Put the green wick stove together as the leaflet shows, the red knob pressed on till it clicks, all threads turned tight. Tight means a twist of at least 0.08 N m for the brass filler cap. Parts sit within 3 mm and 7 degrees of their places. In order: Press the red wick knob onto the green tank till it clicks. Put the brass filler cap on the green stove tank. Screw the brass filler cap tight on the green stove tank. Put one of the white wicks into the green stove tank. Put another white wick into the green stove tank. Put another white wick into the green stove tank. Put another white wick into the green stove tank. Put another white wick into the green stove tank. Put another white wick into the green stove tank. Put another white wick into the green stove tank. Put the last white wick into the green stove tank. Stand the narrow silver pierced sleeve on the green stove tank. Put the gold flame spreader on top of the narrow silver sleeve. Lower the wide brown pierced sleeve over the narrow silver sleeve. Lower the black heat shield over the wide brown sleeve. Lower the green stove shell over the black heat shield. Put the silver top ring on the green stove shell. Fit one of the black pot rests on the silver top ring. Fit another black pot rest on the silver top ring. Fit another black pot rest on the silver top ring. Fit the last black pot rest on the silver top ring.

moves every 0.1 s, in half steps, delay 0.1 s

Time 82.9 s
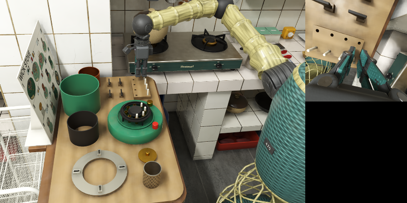C539 R497678527500600499485501599017e595623597

hold
hold
hold
R500500500500500500483
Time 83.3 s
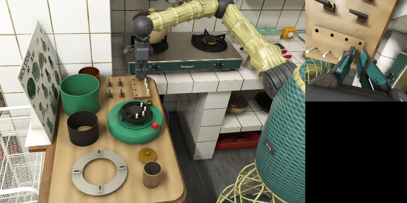C539 R498679526500600500485500599017e595623597

R501498498
hold
hold
hold
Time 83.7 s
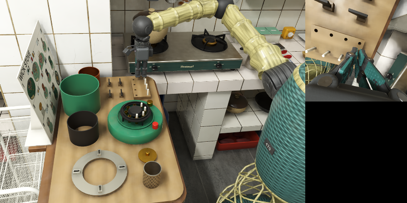C539 R498680527500600500485500599006e595623597

R500488500
R501470498
R500446489
R498426478
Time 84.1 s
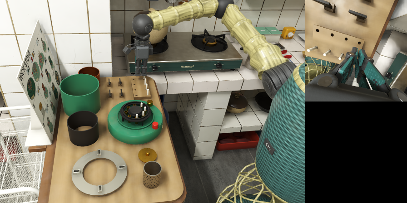C539 R498677527500600500485500599006e595622597

R494420453
R491424422
R490438396e451412448
R488454384
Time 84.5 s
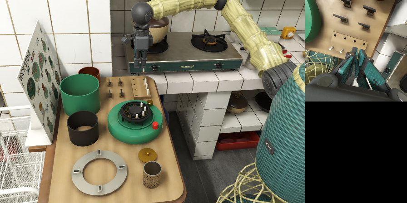C539 R496661517500600500485500599006e591608591

R487470380
R488480378e441428429
R487488375e440440426
R487496375e438444421
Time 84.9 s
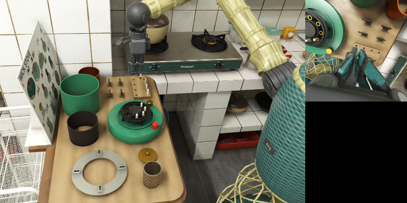C539 R493653492500600501485499599006e578590576

R486506384e441454423
R489514393e446464428
R493526423
R496534460
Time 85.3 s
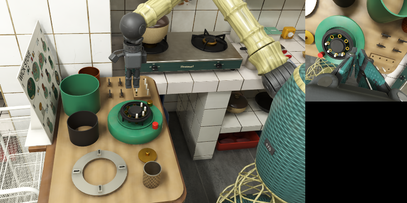C539 R490654466500600501485499599006e565579559

R499530487
hold
R500502500
hold
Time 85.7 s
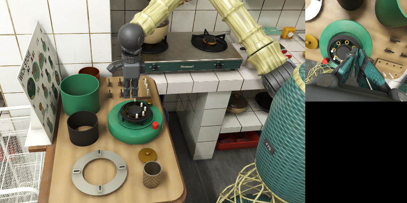C539 R490659461500600500485500599006e561578555

hold
R500504500
R501508498
R501510498
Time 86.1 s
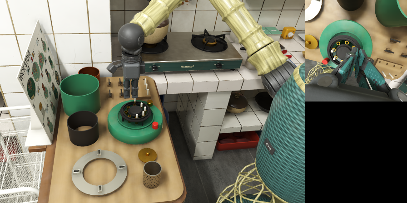C539 R490660461500600500485500599006e561578555

R501510498
R500510500
R500512500
R500512500
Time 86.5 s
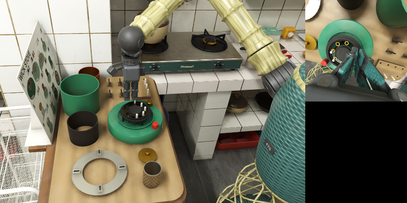C539 R490662461500600500484500599006e560579555

R501510498
R501510498
R500510500e496510505
R500510500
